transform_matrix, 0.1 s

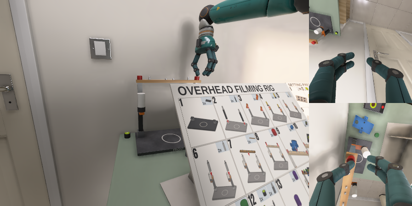R 384 -593 311, 1 7 -100, -95 31 2, 28, tips 0 -22 144, 12 23 147, -12 23 146. L 575 -1 532, 38 -18 -91, 42 91 0, 28, tips 0 23 145, 12 -22 147, -12 -22 147. Base. Head -46 11. Camera 170 -66 268, 69 -71 -18, -72 -70 0
right matrix: -0.307 -0.952 0.008 0.384 -0.949 0.307 0.074 -0.593 -0.072 0.015 -0.997 0.311; gripper: 0.028; thumb: 0.000 -0.022 0.144; index: 0.012 0.023 0.147; middle: -0.012 0.023 0.146
left matrix: -0.822 0.422 0.382 0.575 0.381 0.906 -0.181 -0.001 -0.422 -0.003 -0.906 0.532; gripper: 0.028; thumb: 0.000 0.023 0.145; index: 0.012 -0.022 0.147; middle: -0.012 -0.022 0.147
base: 0.000 0.000 0.000
head: -0.800 0.184

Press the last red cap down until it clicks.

right matrix: -0.308 -0.951 -0.005 0.383 -0.949 0.307 0.074 -0.593 -0.069 0.027 -0.997 0.310; gripper: 0.047; thumb: 0.000 -0.038 0.146; index: 0.012 0.032 0.147; middle: -0.012 0.032 0.146
left matrix: -0.822 0.422 0.382 0.576 0.382 0.906 -0.180 -0.002 -0.423 -0.002 -0.906 0.532
head: -0.798 0.185
